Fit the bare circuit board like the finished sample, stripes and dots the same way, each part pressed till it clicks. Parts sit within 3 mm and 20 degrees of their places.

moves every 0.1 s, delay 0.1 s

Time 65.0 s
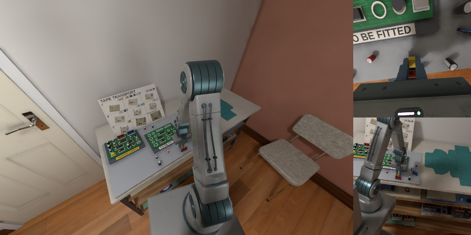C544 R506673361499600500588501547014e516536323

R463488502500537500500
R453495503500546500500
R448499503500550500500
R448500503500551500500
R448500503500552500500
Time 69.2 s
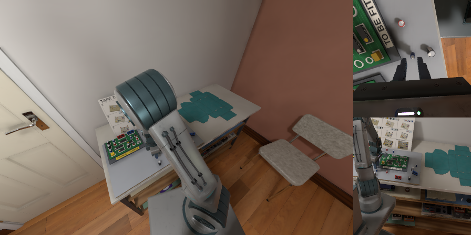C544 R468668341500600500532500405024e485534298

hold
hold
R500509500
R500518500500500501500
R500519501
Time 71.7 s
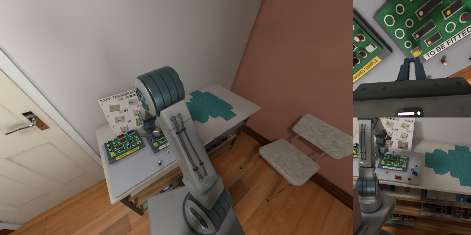C544 R460662363500600500599500511011e490537312

R495516516500472500500
R496517509500484501500
R499515503500493501500
R501509500500498500500
R500503500
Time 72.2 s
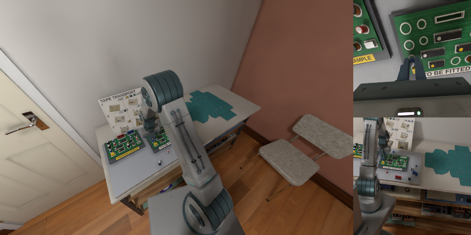C544 R458670369499600499589501546011e490543322

hold
hold
R500501499
R500503499
R500508499
R500512500
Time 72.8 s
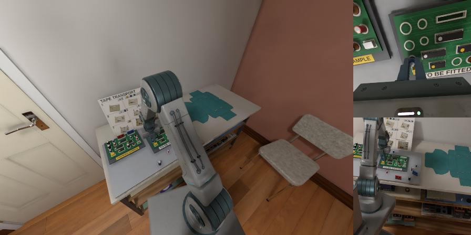C544 R458670369499600499589501546011e489544323

R500513500
R500515500
R500516500
hold
hold
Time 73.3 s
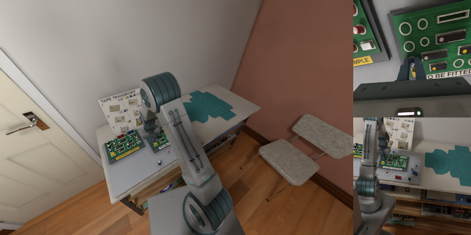C544 R458672369499600500589501546011e488545324

hold
R500507500
R500500500
R500498500500500500500
hold
hold
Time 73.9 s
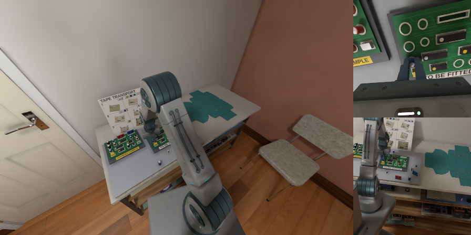C544 R458672369499600500589501546011e489544323

R500498500500500500510
R500498500500500500508
hold
hold
R500499500
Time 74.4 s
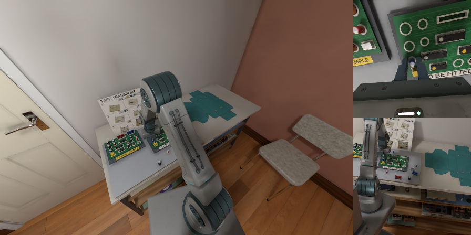C544 R458672369499600500589501546019e489544323

R501495500
R501489499
R505482497500499500500
R512477492500498500505
R530479482500496500500
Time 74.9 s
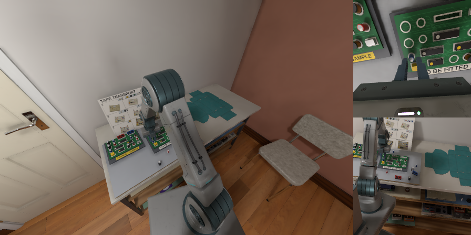C544 R460666368499600500589501546021e491542320

R546486472500494500500
R553500467500493500500
R550512468499493500500
R534518478499495499500
R517516489500497499500
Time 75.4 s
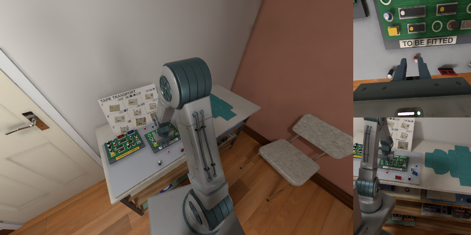C544 R483664354499600500583501556024e505532312

R505510496
hold
hold
hold
R500509501
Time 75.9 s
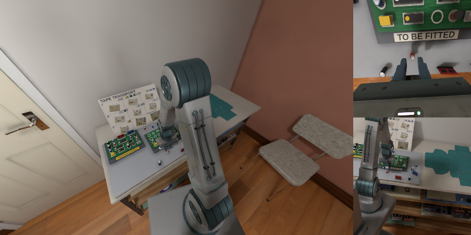C544 R485668352500600500582500557024e505532313

R501517501
R500519501
R500515501
R500510500
R500506500500500500476
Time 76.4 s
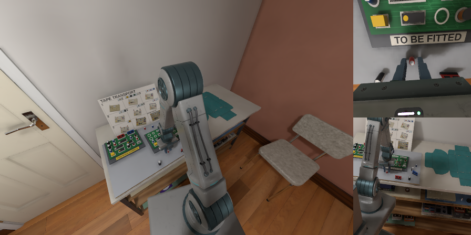C544 R485675352500600500582500557024e502536319

hold
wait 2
R500499500
R500491500
R500481502500501501500
R503471512500504501500
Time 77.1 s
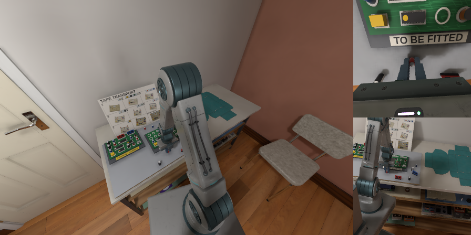C544 R485675352500600500582500557011e502536319

R507467525499507500500
R511476541499512500500
R514488554500515500500
R515497560500517500500
R515501560500517500500
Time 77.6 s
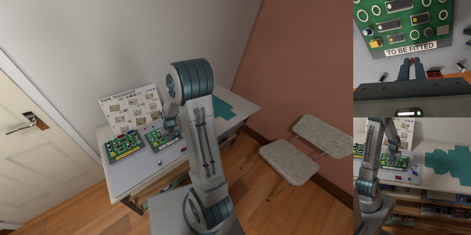C544 R489662368499600499590501543011e508534318

R514508553501515499500
R511515544501513499500
R506518527501508500500
R503516512
R501509503
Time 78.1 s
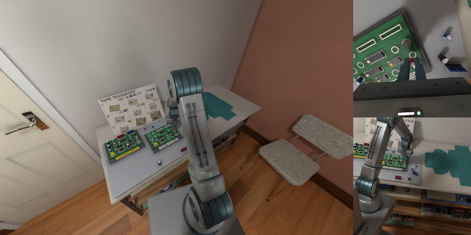C544 R495667393499600499598501520011e507545333

R500503500500500500500
hold
hold
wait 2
R499499499
hold
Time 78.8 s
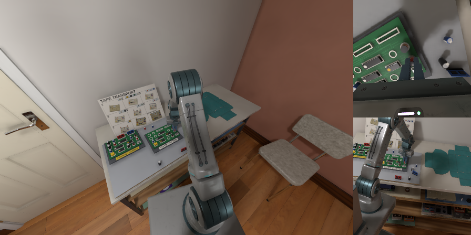C544 R495670394499600500598501519006e506547335

hold
hold
hold
hold
hold
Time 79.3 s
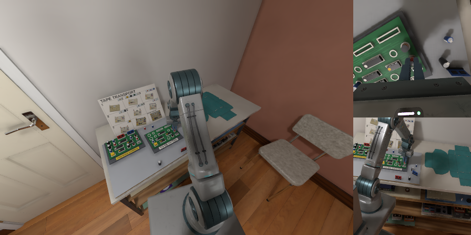C544 R495670394499600500598501519008e506547335

R500502500500505500500
R500505501501508500500
R500509501501506500500
R500512500
R500518500
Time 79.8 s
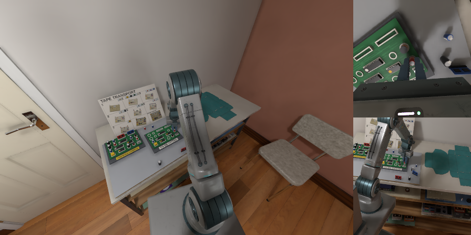C544 R495671394499600501599501512011e505547336

R500522501499500500500
R500522501
hold
hold
hold
R500507500
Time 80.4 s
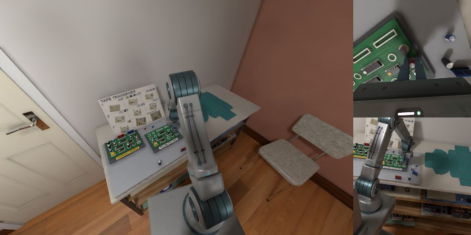C544 R495673395499600501599501511011e505549337

R500500500
R500498500500500500500
hold
R499498500
hold
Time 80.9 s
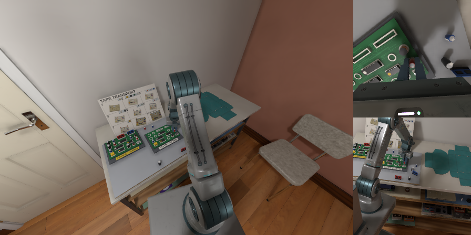C544 R495672394499600500599501511011e505548336

hold
R499498500500500501510
R499498500500500501508
hold
hold
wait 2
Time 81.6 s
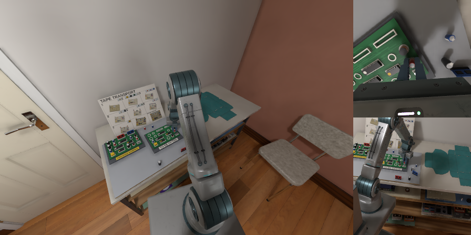C544 R495673394499600501599501511011e505548336

hold
R501500500
R501496500
R501488500
R503484496500492500500
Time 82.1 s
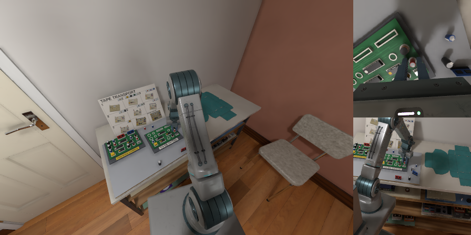C544 R495671394498600501599502511019e506547334

R507486489500479499500e508488488
R510494484500471499508e511489491
R509503483499469500500e512493496
R507506487499476500500e510497500
R504504494
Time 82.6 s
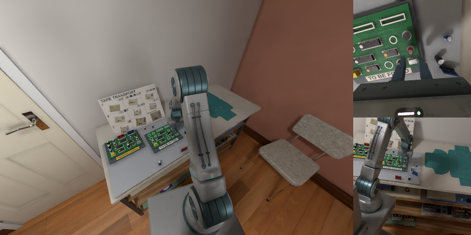C544 R498668388499600500586501550027e511542331

R501501499500497500500
hold
R500500500
hold
hold
hold
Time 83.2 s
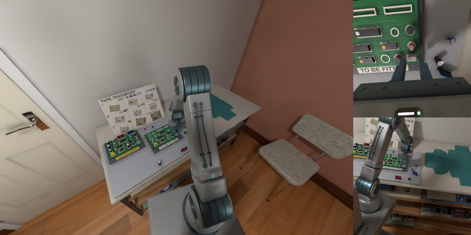C544 R499668387499600500583501555027e512542331

R500507500
R500514500501500500500
R500513500
R500508500
hold
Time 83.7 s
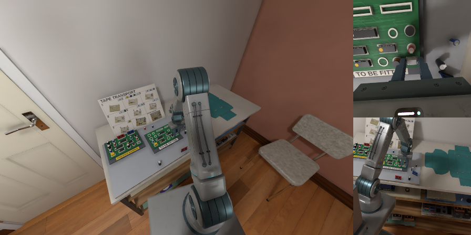C544 R499672387499600500583501555027e511544333

R500501500
R500500500500500500473
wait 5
R500499500
hold
hold
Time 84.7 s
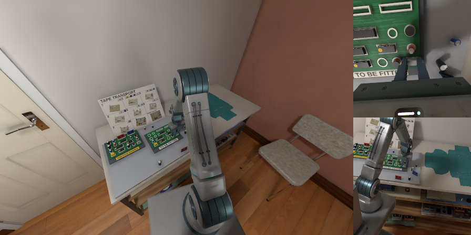C544 R499673387499600500584501555020e511545334

hold
hold
R500498500500500500510
R500498500500500500507
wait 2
R500498500
R500492500
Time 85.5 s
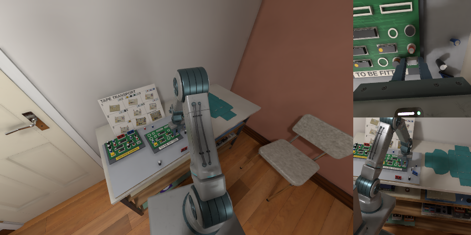C544 R499673387499600500584501555027e511544333

R507486508500497500500
R518483523500491500500
R529487538500485500497
R535496546499482500500
R530504540500484500500
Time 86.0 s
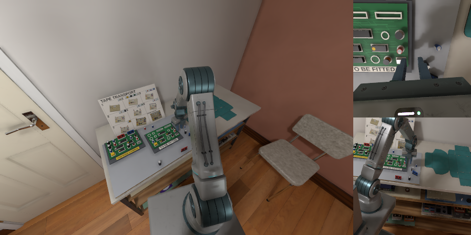C544 R505666396499600500576501565024e516545335

R519507525500490500500
R508505511
R502502503
R499500500501500500500
hold
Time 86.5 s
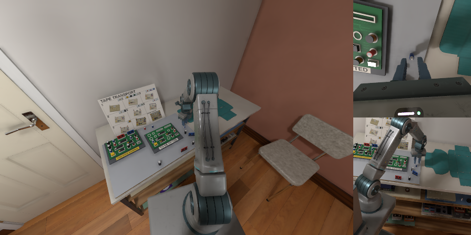C544 R514668408499600499565501576024e522551342

hold
R500509500
R501517500
R500519500
R500514499
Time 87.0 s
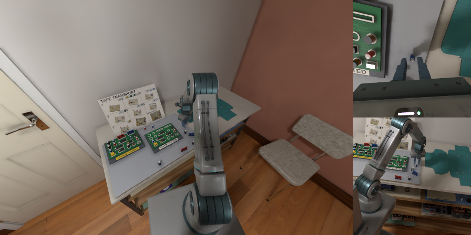C544 R514672408499600500565501576024e522553344

R500509499
R500506500500500499476
hold
hold
hold
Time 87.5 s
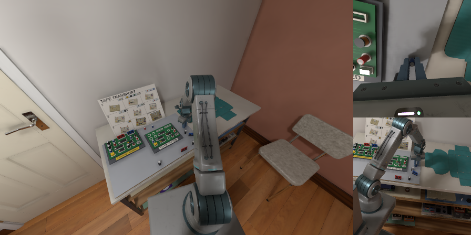C544 R514676407500600500565500576011e522555346

R500498500
R500489500
R498477498
R486465494500504500500
R471460489500509500500
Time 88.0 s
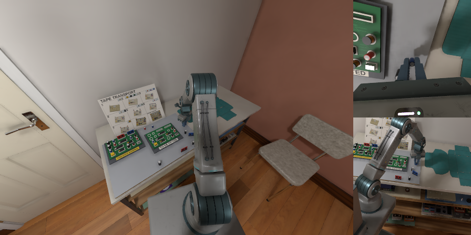C544 R512668407499600500567500575011e520550341

R455470483500513500500
R446487480499516500500
R445507480499516500500
R452521482500514501500
R470525489500509501500
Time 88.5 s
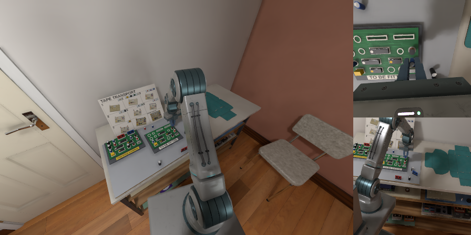C544 R489662398500600500582500557011e509545334

R488521496500504500500
R498513499
hold
hold
R500499500
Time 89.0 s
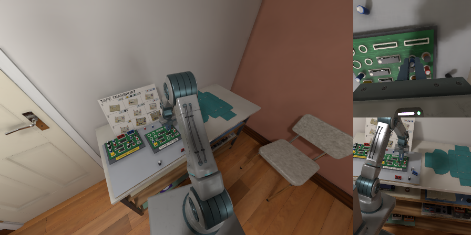C544 R483670396500600500585500552011e503549336

hold
R500501500500500501500
R500504500
R501509500
R500512500
R500514500
